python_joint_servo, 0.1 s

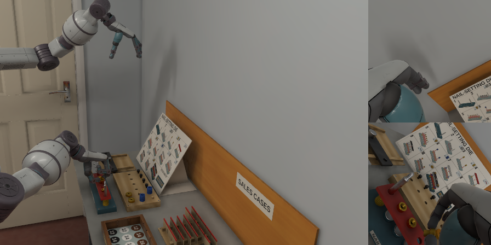R joints 39 52 -56 124 7 -71 46, 581 -207 95, 20 -25 -95, 95 28 13, 4, tips 24 40 133, 28 73 136, 9 56 78. L joints 93 29 -47 90 50 -103 41, 800 131 587, 0 0 -100, -100 0 0, 119, tips 22 14 152, 30 -130 154, 6 -130 154. Torso joints 546. Base. Camera 236 -1608 888, 44 83 -34, 89 -45 5
right.servo_j([0.683, 0.916, -0.986, 2.164, 0.120, -1.238, 0.801])
right.gripper.move(0.004)
right.move_thumb(0.024, 0.040, 0.133)
right.move_index(0.028, 0.073, 0.136)
right.move_middle(0.009, 0.056, 0.078)
left.servo_j([1.626, 0.498, -0.814, 1.568, 0.867, -1.799, 0.713])
left.gripper.move(0.119)
left.move_thumb(0.022, 0.014, 0.152)
left.move_index(0.030, -0.130, 0.154)
left.move_middle(0.006, -0.130, 0.154)
torso.move(0.546)
base.move(0.000, 0.000, 0.000)

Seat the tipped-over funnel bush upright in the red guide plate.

right.servo_j([0.696, 0.866, -1.049, 2.165, -0.050, -1.356, 0.738])
right.gripper.move(0.000)
right.move_thumb(0.026, 0.054, 0.127)
right.move_index(0.030, 0.060, 0.128)
